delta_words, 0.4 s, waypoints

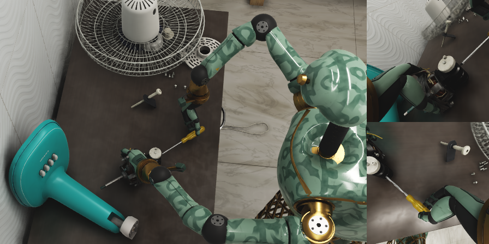R 81 1571 883, 27 69 -67, -45 71 55, 10, tips 13 26 105, 17 49 106, 4 49 105. L -88 1567 762, -12 99 12, 61 17 -78, 71, tips 4 1 103, 19 -84 106, 4 -81 105. Camera 1615, 3 86 50, 100 -3 0

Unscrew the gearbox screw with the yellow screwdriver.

R left 2 down 1 away 19 tipnear 7 tipright 5 close 10t502517495i499486495m500496498 L right 1 down 4 away 1 tipaway 0 close 15t511452490i498531502m500517499
